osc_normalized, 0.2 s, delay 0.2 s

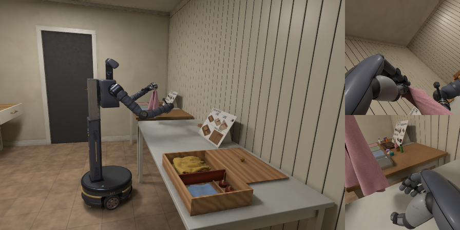R 591 -117 166, -36 68 -63, 80 58 17, 49, tips 15 15 124, 21 79 125, 4 79 125, -12 80 122, -28 82 109. L 560 50 402, 6 -91 -41, 22 41 -88, 0, tips 14 -42 124, 22 -50 125, 2 -48 126, -13 -47 122, -28 -49 109. Base. Camera -378 -2128 605, 47 86 -21, 88 -47 4

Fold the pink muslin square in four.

[0.000, 0.000, 0.000, 0.000, 0.000, 0.000, -0.03, 0.000, 0.000, 0.000, 0.000, 0.000, 0.000, 0.000, 0.000, 0.000, 0.000, 0.000, 0.000, 0.000, 0.000, 0.000, -0.005, 0.005, -0.001, -0.003, 0.000, -0.124, 1.00, 0.000, 0.000, 0.000, 0.000, 0.000, 0.000, 0.000, 0.000, 0.000, 0.000, 0.000, 0.000, 0.000, 0.000, 0.000, 0.000, 0.000, 0.000]
